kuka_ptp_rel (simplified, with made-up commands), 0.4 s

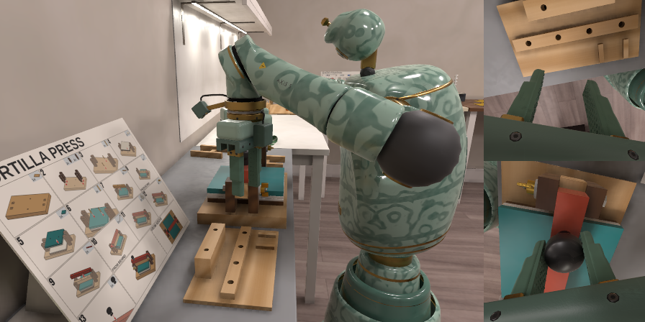R joints 124 -15 -91 71 -105 110 116, 426 150 160, 1 0 -100, 91 41 0, 36. L joints 139 82 -102 119 160 -139 -112, 391 398 179, -1 0 -100, -42 -91 0, 44. Torso joints 226. Base. Camera 319 976 397, 13 -95 -29, -99 -13 -1

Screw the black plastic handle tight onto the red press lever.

R: PTP_REL {A1 -0.05, A2 -0.01, A3 0.01, A4 -0.11, A5 -0.17, A6 0.06, A7 1.82}
R: GRIP(26.3)
